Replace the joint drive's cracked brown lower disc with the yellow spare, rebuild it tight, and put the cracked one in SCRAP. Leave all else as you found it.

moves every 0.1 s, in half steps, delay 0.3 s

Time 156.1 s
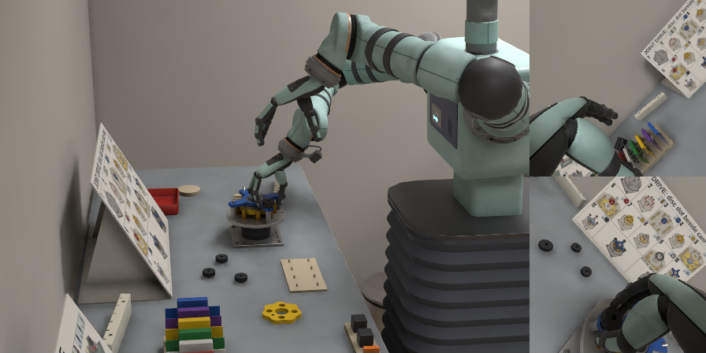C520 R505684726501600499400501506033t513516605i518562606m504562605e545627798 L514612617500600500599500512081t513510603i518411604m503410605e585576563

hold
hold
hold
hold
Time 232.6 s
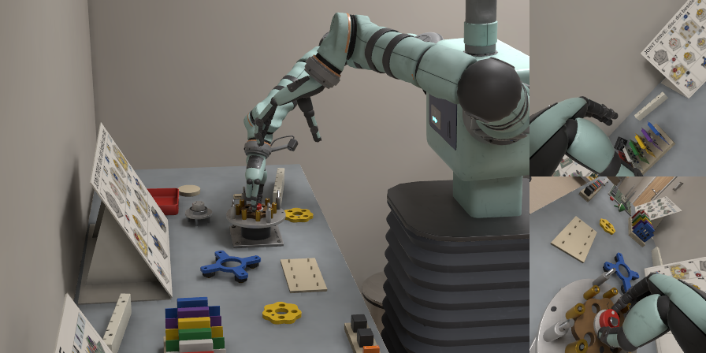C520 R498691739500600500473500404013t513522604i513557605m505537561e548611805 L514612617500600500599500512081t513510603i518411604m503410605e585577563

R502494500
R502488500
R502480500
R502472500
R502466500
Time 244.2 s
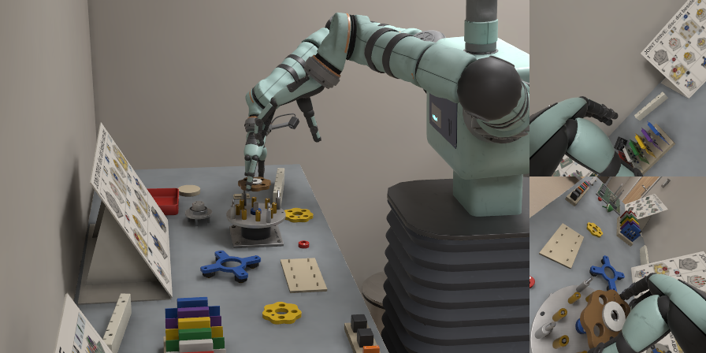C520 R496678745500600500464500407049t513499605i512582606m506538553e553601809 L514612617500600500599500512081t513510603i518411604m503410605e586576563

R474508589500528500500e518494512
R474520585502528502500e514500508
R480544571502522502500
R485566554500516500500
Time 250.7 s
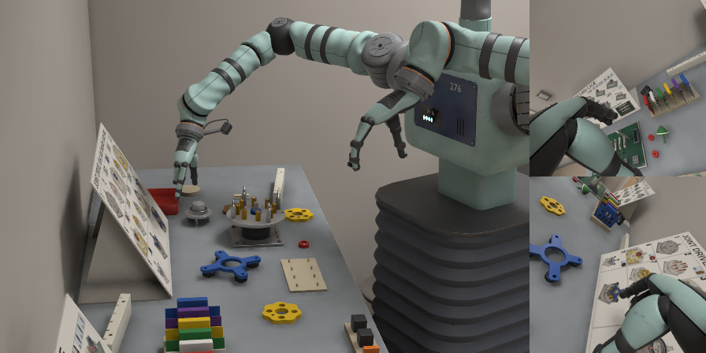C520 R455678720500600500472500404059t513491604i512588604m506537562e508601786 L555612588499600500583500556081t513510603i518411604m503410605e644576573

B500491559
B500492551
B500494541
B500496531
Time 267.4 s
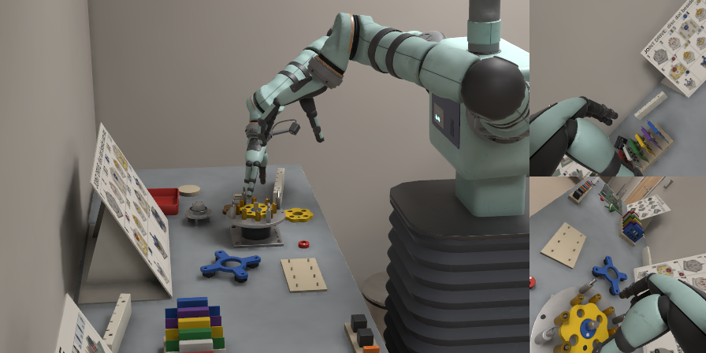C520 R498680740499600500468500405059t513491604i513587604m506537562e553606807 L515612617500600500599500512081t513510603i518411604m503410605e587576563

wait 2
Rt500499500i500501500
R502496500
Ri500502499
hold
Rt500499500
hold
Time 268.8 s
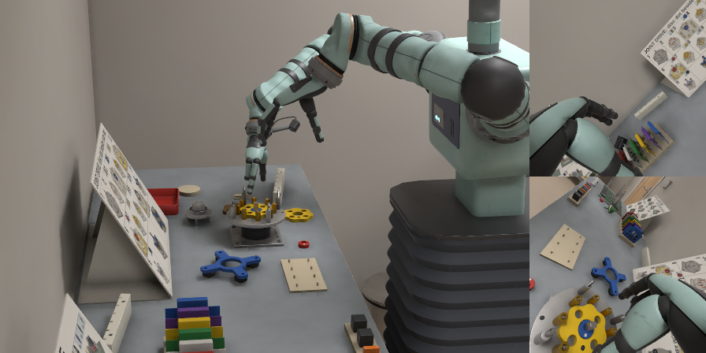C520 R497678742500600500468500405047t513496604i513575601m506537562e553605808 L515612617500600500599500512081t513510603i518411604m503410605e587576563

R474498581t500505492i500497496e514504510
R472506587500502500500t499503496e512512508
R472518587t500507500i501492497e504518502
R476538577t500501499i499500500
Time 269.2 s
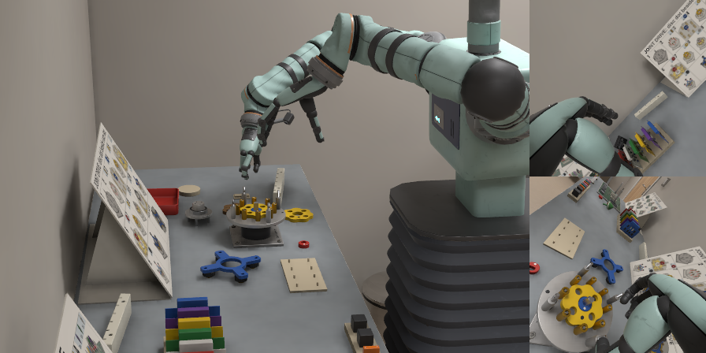C520 R493678755500600500467500406031t514509592i513569592m506537562e556605810 L515612617500600500599500512081t513510603i518411604m503410605e587576563

R479558563t500500499i500502500
R483566548
R489560536502502502500i500501500e496558488
R493546526e500552490
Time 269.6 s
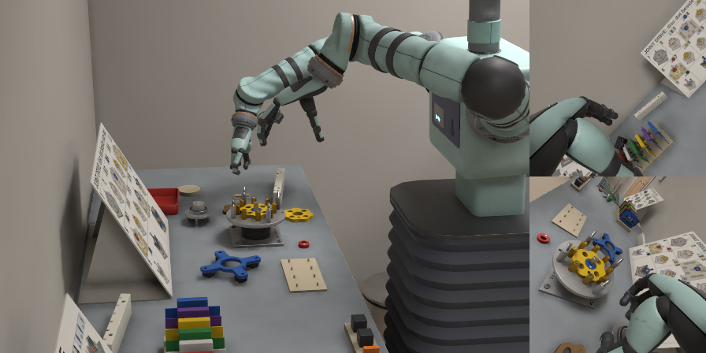C520 R487686772500600500466500406028t513511591i513567591m506537562e556611809 L515612617499600500599500512081t513510603i518411604m503410605e587576563

R496530516e498538490
R500514508
R502504502
hold
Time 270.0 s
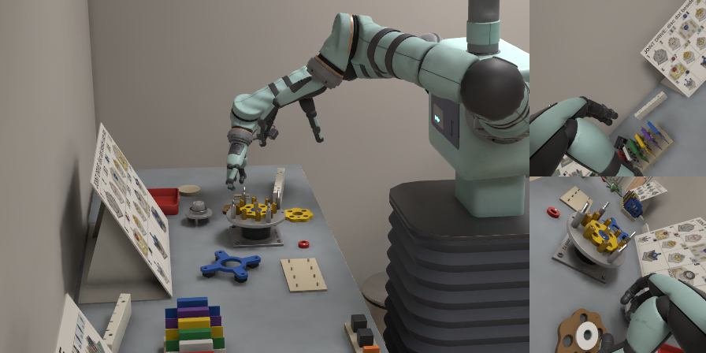C520 R485697779500600500466500406029t513511591i513568591m506537562e555622807 L515612617500600500599500512081t513510603i518411604m503410605e587576563

R502496498500500500500
hold
hold
hold
hold
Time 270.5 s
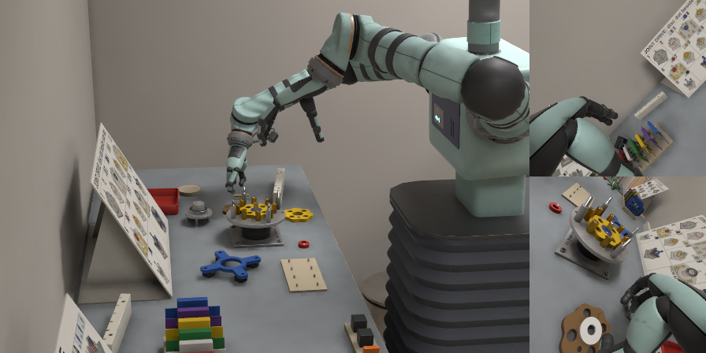C520 R485698779500600500465500406029t513511591i513568591m506537562e555623807 L515612617500600500599500512081t513510603i518411604m503410605e587576563

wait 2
R502506502
R504518502
R504526502
R504532502e500534488
R502530500e500534486
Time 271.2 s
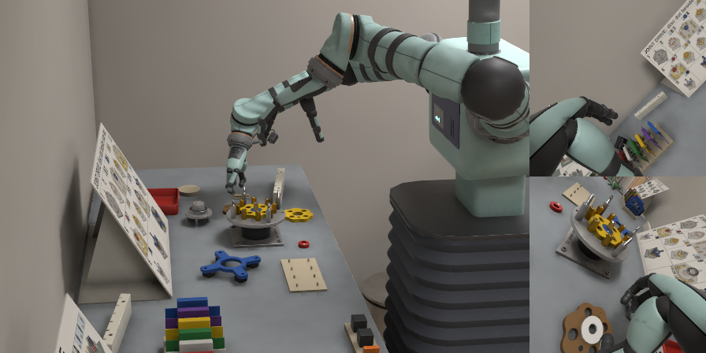C520 R485701779500600500465500406029t513511591i513568591m506537562e555624806 L515612617500600500599500512081t513510603i518411604m503410605e587576563

R502522498
R502518498
R502518500
R502516500
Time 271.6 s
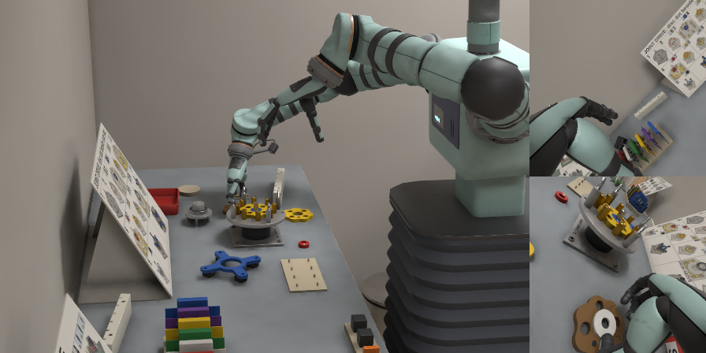C520 R485708780500600500466500406029t513511591i513568591m506537562e555630804 L515612617500600500599500512081t513510603i518411604m503410605e587576563

R502514500
hold
R504502498
hold
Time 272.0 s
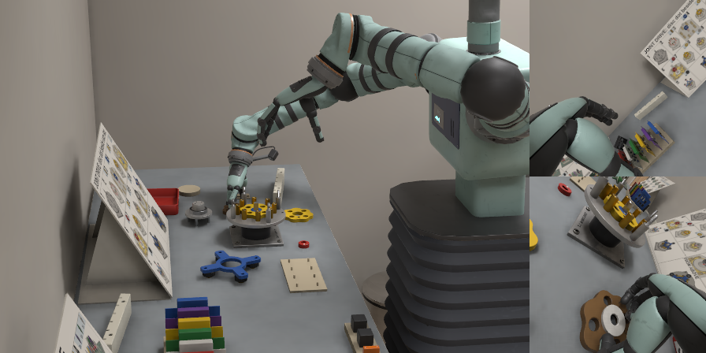C520 R485711780500600500465500406029t513511590i513568591m506537562e554633802 L515612617500600500599500512081t513510603i518411604m503410605e587576563

hold
Rt500502500i500498501
Rt501505500i501495501
hold
Rt501504500i501495500
Ri500495500
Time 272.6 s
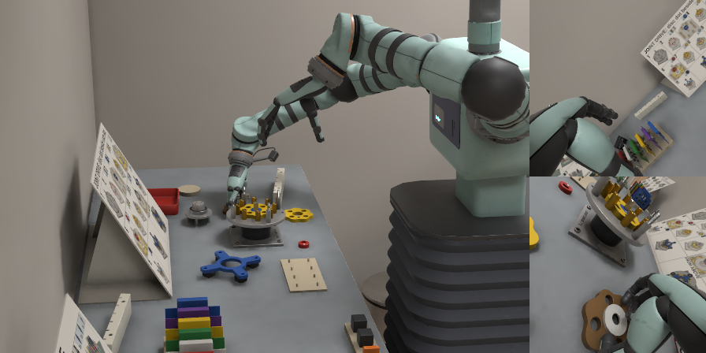C520 R485711780500600500465500406028t513512590i513567591m506537562e554633802 L515612617500600500599500512081t513510603i518411604m503410605e586576563

Rt500502500i500495500
Ri500496501
R502498502t500499500i500500501
Rt500501500i500498500
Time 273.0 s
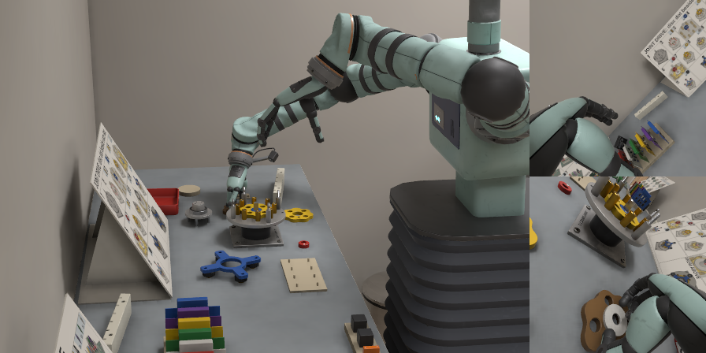C520 R485712779500600500465500406020t514516590i514561591m506537562e554633802 L515612617500600500599500512081t513510603i518411604m503410605e587576563

R502498500t500502499m500500498
Rt500504499i500496499m500500497
R502496500
R502494500t501504499i501495499m500500498
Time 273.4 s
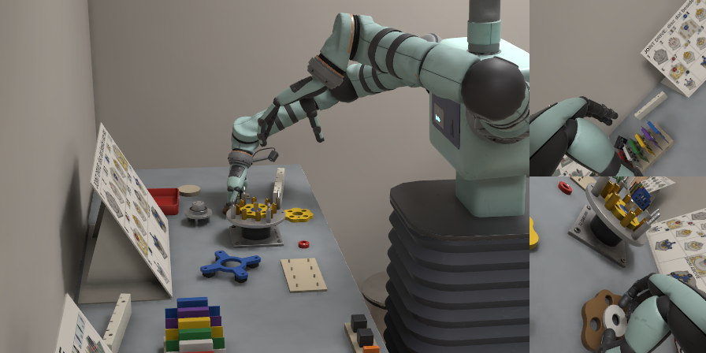C520 R485711780500600500465500406020t513516590i514560591m506537562e554633802 L515612617500600500599500512081t513510603i518411604m503410605e587576563

Rt501505499i501494499m500500498
R502494500i501493498m500500498
R502492500t500506499m500500498
R502490500
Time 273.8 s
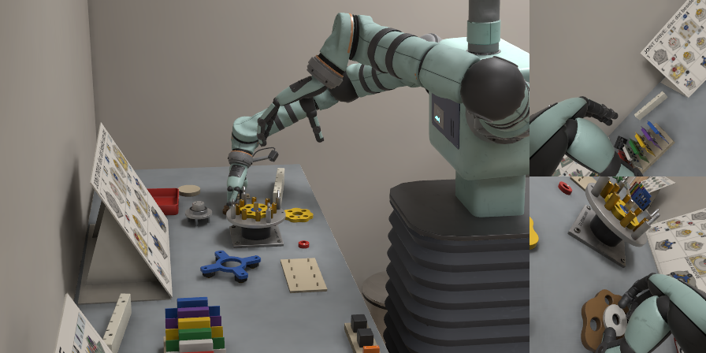C520 R485711780500600500466500406019t514517591i514560591m506537558e554633802 L515612617500600500599500512081t513510603i518411604m503410605e587576563

R502488498t500508498i502492497m500500498
R502486498t500509497i502490497m500500498
R502482500
R504478500t500511497i501489496m500500498
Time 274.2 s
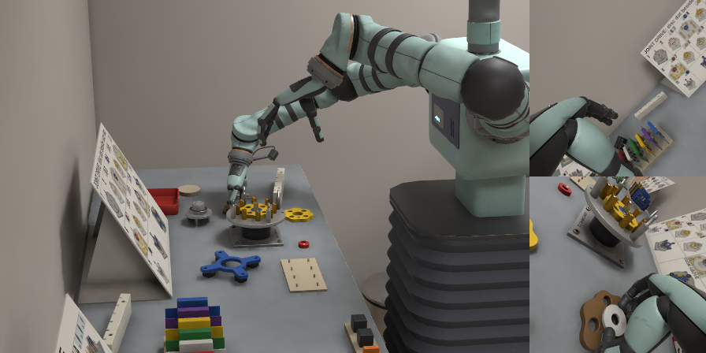C520 R485710780500600500466500406019t514517591i514559592m506537556e555632803 L515612617500600500599500512081t513510603i518411604m503410605e587576563

R504476498
R502476500
hold
hold
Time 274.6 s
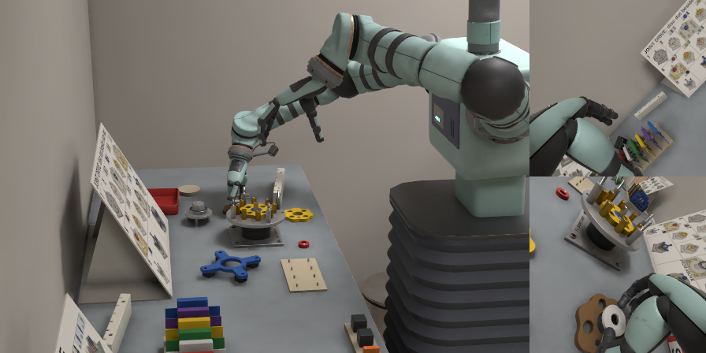C520 R485707780500600500465500406018t513517591i514559592m506537554e556630805 L515612617500600500599500512081t513510603i518411604m503410605e587576563

hold
R504484494
R506472486
R508464482
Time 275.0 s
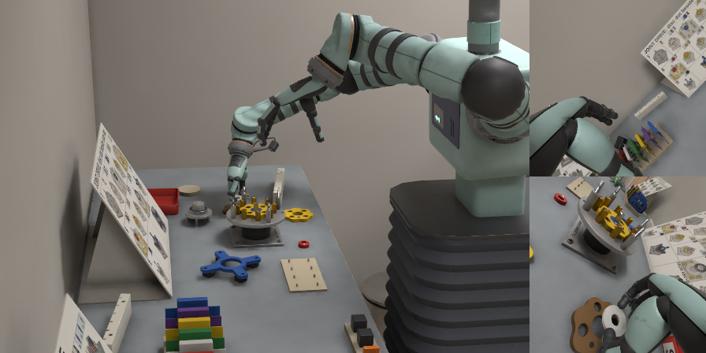C520 R485705780500600500465500406018t513517592i514559592m506537553e556629805 L515612617500600500599500512081t513510603i518411604m503410605e587576563

R509458478498498498500
R509456476
R509456476
R511456476500498498500e500468508
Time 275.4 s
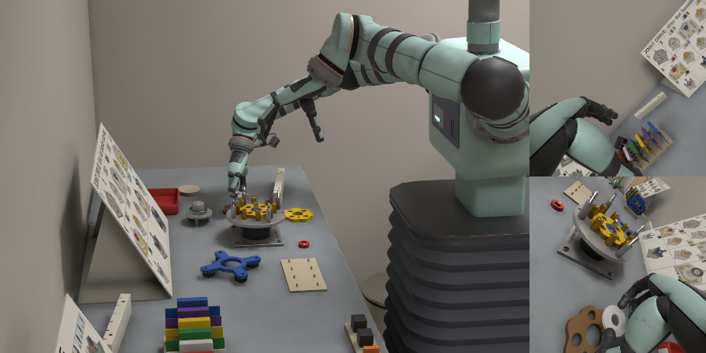C520 R486699777500600500466500406018t513517592i514559592m506537553e557624808 L515612617500600500599500512081t513510603i518411604m503410605e587576563

R509456478e498468506
R509456478498498498500
R509458476
R511460472498498498500t502511496m500501499
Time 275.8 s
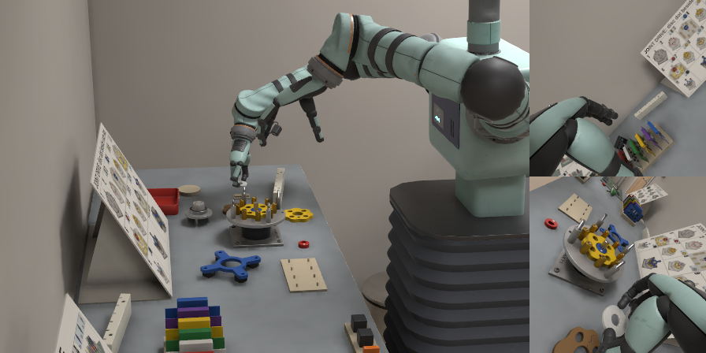C520 R488690771501600500467501406018t513517592i514559592m506537553e558617810 L515612617500600500599500512081t513510603i518411604m503410605e587576563

R513462470
R513470464500498498500
R515478460500496496500
R515488458
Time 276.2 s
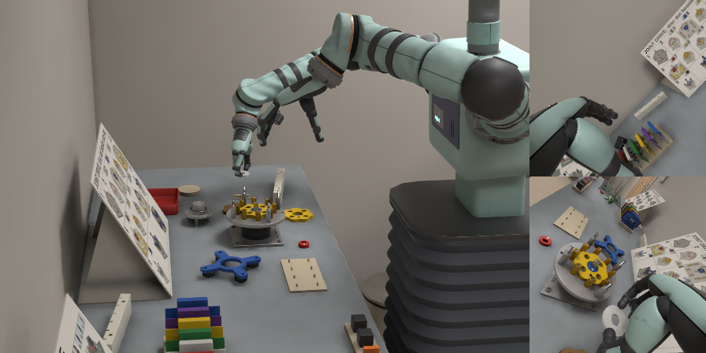C520 R490681766502600499468500405019t514517591i514559592m506538553e559612811 L515612617500600500599500512081t513510603i518411604m503410605e587576563

R517494456498498498500
R517496454498498498500
R517496454498496498500
R517496456498496498500
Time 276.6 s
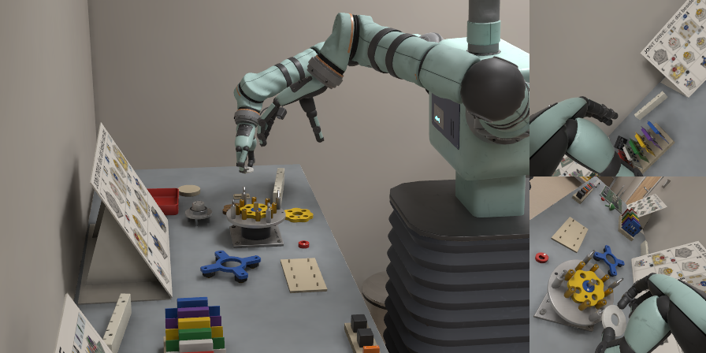C520 R492678757504600500470501405019t514517591i514559592m506538552e557611810 L515612617500600500599500512081t513510603i518411604m503410605e586576563

R517498456498498496500
R517498456498498496500e482500486
R517502458500496498500
R511516472
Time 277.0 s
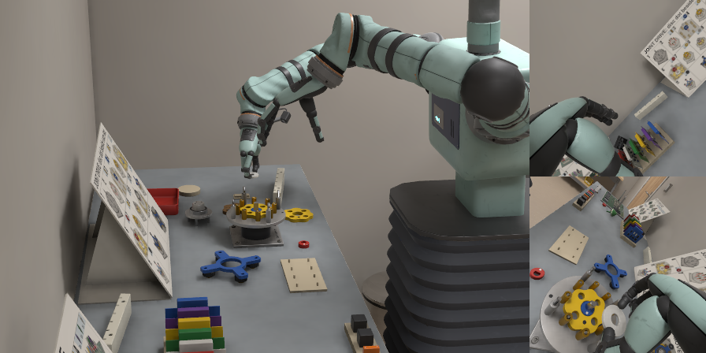C520 R496678747506600498472500404019t514517591i514559592m506538552e555612809 L515612617500600500599500512081t513510603i518411604m503410605e587576563

R506530488
R502534496
R502532500
R502528500
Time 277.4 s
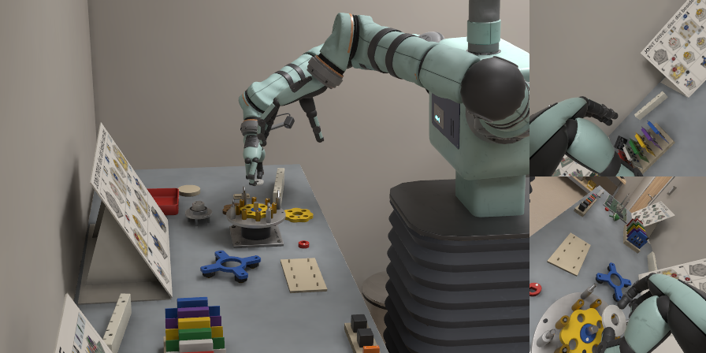C520 R498681739507600499474500404019t514517591i514559592m506538552e552614806 L515612617500600500599500512081t513510603i518411604m503410605e587576563

R502522500
R504510500
hold
R502498500
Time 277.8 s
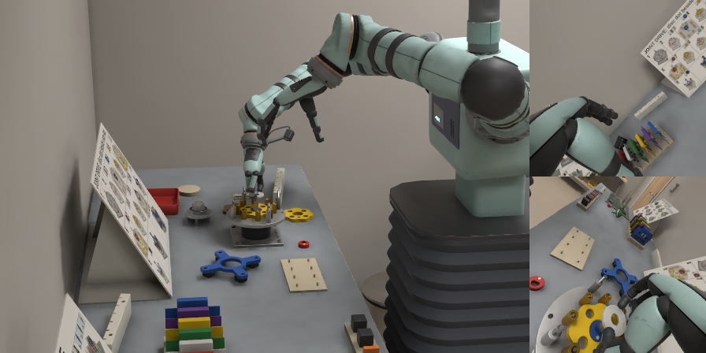C520 R498688739507600498474500404019t514517591i514559592m506538552e552618805 L515612617500600500599500512081t513510603i518411604m503410605e587576563

hold
hold
hold
R502498502502500506500
R502500502502500510500
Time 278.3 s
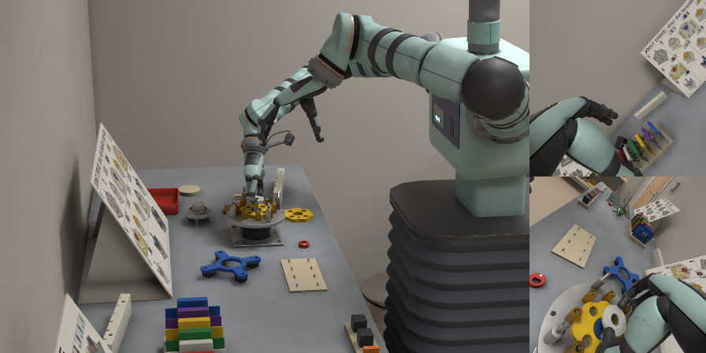C520 R498689739507600498474500404019t514517591i514559592m506538552e552619805 L515612617500600500599500512081t513510603i518411604m503410605e587576563

R502506500500500508500
R502512500500500506500
R502516500
R502518500
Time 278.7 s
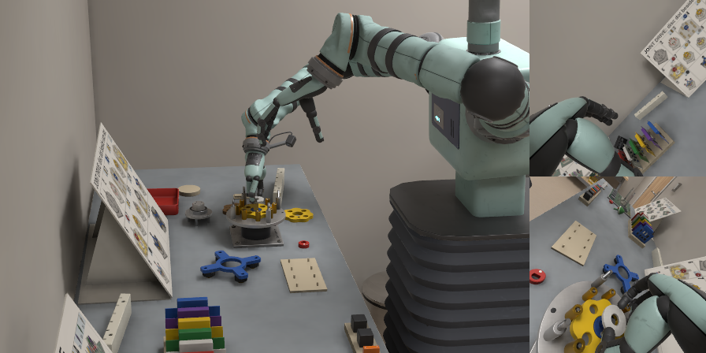C520 R498690739502600499474500404019t514517591i514559592m506538552e553619806 L515612617500600500599500512081t513510603i518411604m503410605e587576563

R502514500
R502508500
hold
R502498500t500510496i502489495
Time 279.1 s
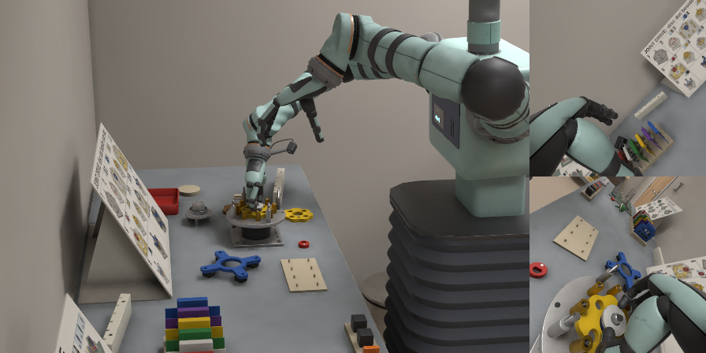C520 R498694739501600499474500404019t514517591i514559592m506538552e553621805 L515612617500600500599500512081t513510603i518411604m503410605e587576563

hold
hold
Rt500505499i501494498
Rt501500500i500499500
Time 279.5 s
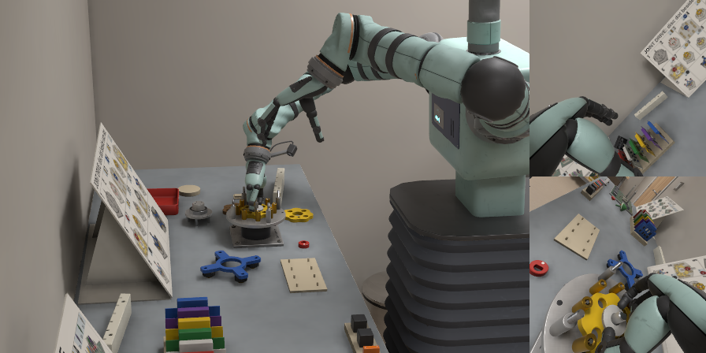C520 R498695739501600499474500404019t514517591i514559592m506538552e553622805 L515612617500600500599500512081t513510603i518411604m503410605e587576563

Rt500499500i500501500
Rt500498500i500502500
Rt499497500i499503500
Ri499505500m500499504
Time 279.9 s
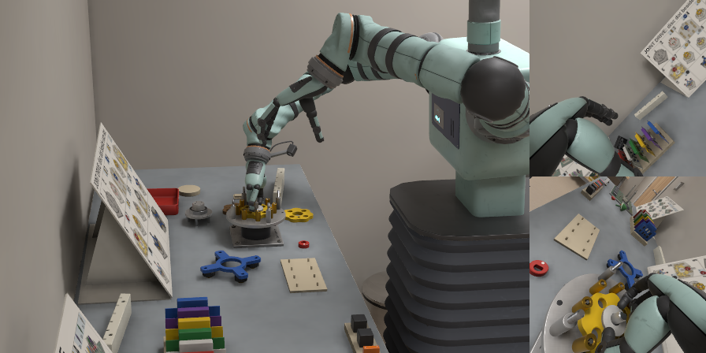C520 R498695739501600499474500404019t514517591i514559592m506538552e553622805 L515612617500600500599500512081t513510603i518411604m503410605e587576563

Rt499499499m500498506
Ri500502499m500499507
Rm500500505
Rm500500504
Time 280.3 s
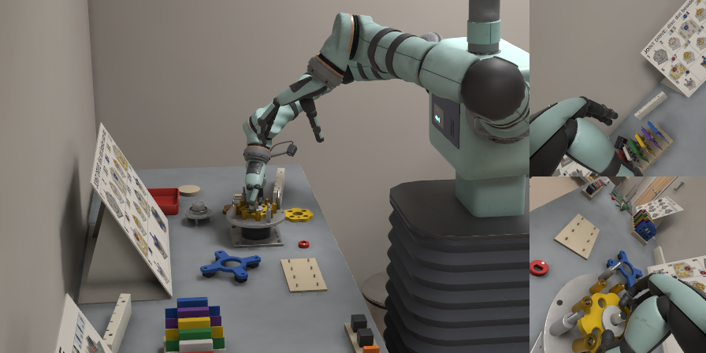C520 R498695739501600499474500404024t513514591i513565592m506536557e553622805 L515612617500600500599500512081t513510603i518411604m503410605e587576563

R502492500
R504482500
R504470500
R502458500
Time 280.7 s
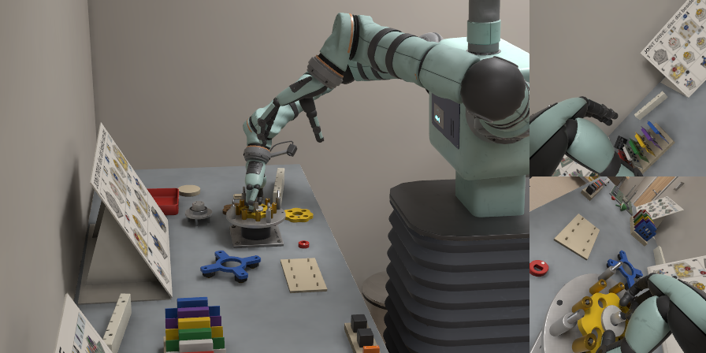C520 R498695739501600499474500404023t513514590i513564591m506536562e553622805 L515612617500600500599500512081t513510603i518411604m503410605e587576563

R502452500
R502448498502500502500
R502454498
R502466500
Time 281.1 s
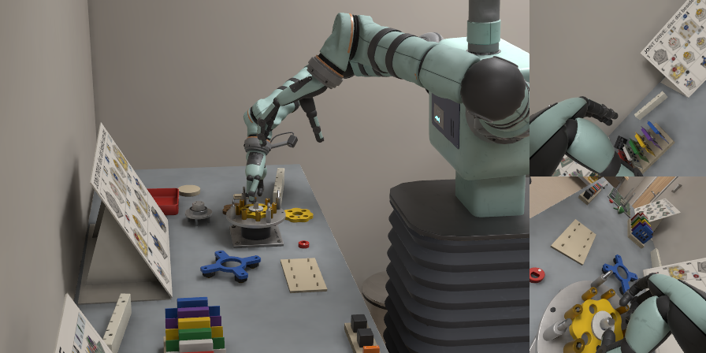C520 R498687740501600500474500404023t513514590i513564591m506536562e553617807 L515612617500600500599500512081t513510603i518411604m503410605e587576563

R502480500
hold
hold
hold
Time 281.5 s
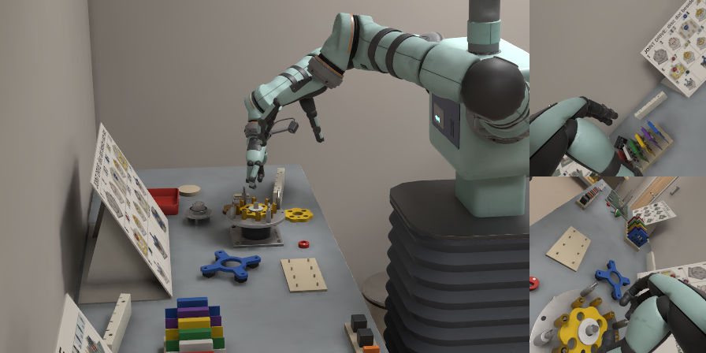C520 R498680739500600501474501404023t513514590i513564591m506536562e554613808 L515612617500600500599500512081t513510603i518411604m503410605e587576563

Rt500500501i500501502
Rt501496507i499506508
Rt502488512i499515512
Rt502480512i500519510
Rt500481506
Rt498488501i501508500
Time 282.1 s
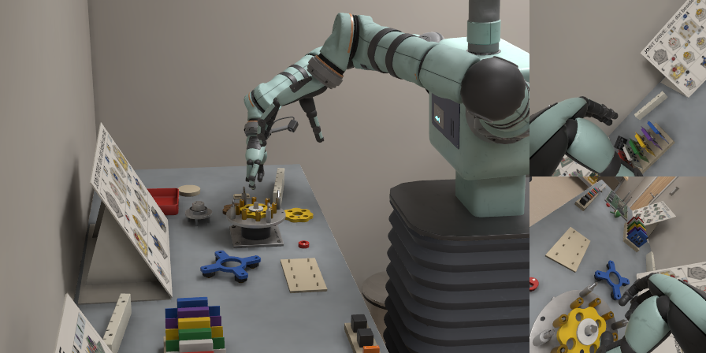C520 R498680739500600500474500404032t514510598i512572600m506536562e554613808 L515612617500600500599500512081t513510603i518411604m503410605e587576563

Rt498494498i500504499
R502496500t499497499
hold
hold
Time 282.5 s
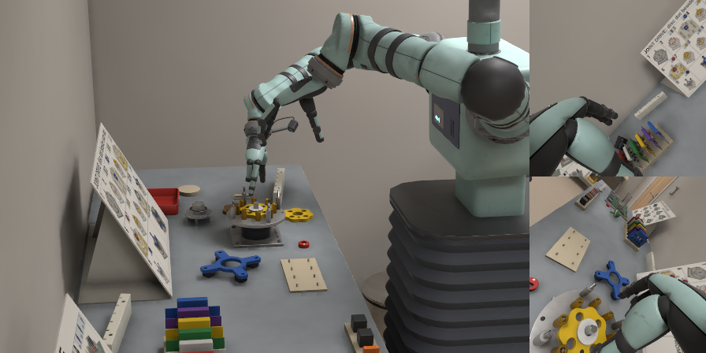C520 R498680739500600500474500404059t513490604i513588604m506536562e554613808 L515612617500600500599500512081t513510603i518411604m503410605e587576563

hold
hold
hold
hold
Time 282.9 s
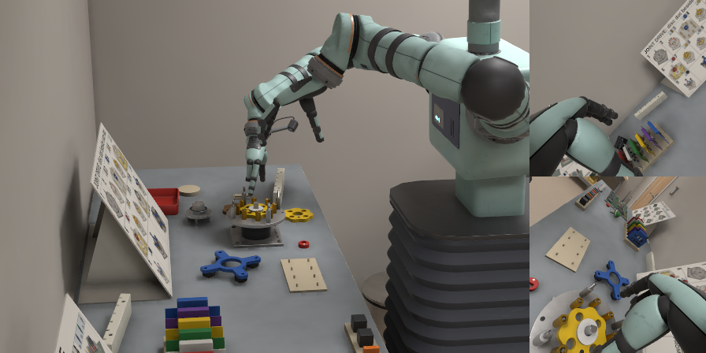C520 R498679739500600500474500404061t513489603i513589604m506536562e554613808 L515612617500600500599500512081t513510603i518411604m503410605e587576563

R510490498t499508502i500491502
R520486492t499514502i500486502
R540488483500502500500t500515501i500485501e508482508
R559496475500504500500t500511500i500489500e512484510
R573512470500504500500t500508500i500489500e514496510
